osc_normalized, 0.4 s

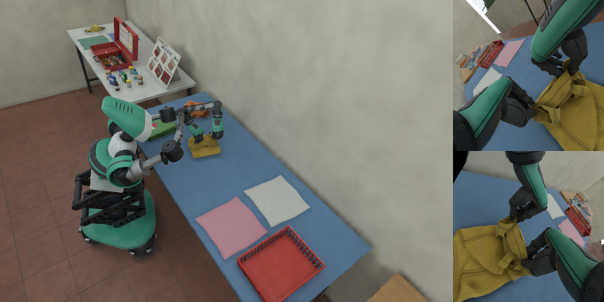R 577 35 109, -1 -1 -100, 76 -65 0, 3, tips 16 33 124, 21 51 126, 4 53 125, -13 48 122, -28 49 109. L 686 33 109, -1 0 -100, 22 97 0, 1, tips 16 -31 124, 21 -48 125, 4 -46 125, -13 -47 122, -27 -49 109. Base. Camera 300 -1338 1395, 24 67 -70, 96 -26 7

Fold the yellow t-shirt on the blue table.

[-0.010, 0.136, -0.018, 0.000, 0.000, 0.000, 1.00, 0.000, 0.000, 0.000, 0.000, 0.000, 0.000, 0.000, 0.000, 0.000, 0.000, 0.000, 0.000, 0.000, 0.000, 0.000, -0.011, 0.132, -0.017, 0.001, -0.003, 0.012, 1.00, 0.000, 0.000, 0.000, 0.000, 0.000, 0.000, 0.000, 0.000, 0.000, 0.000, 0.000, 0.000, 0.000, 0.000, 0.000, 0.000, 0.000, 0.000]
